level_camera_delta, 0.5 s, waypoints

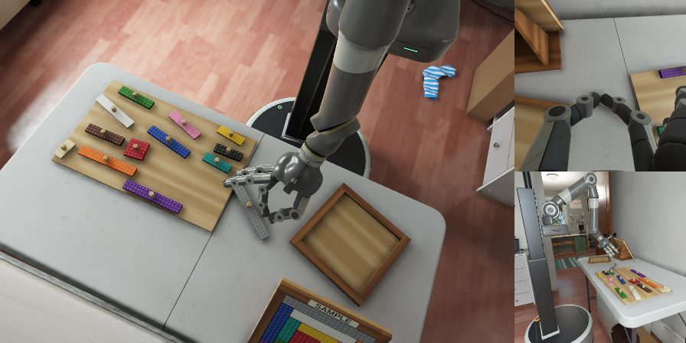R 128 899 314, -38 81 -45, -81 -5 59, 0, tips 0 -12 176, 30 124 157, 0 10 178, -30 124 157. Camera 1015, 9 90 42, 99 -10 0

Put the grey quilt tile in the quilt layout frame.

R501499500500500500525t500486500i500501500m500513500r500501500
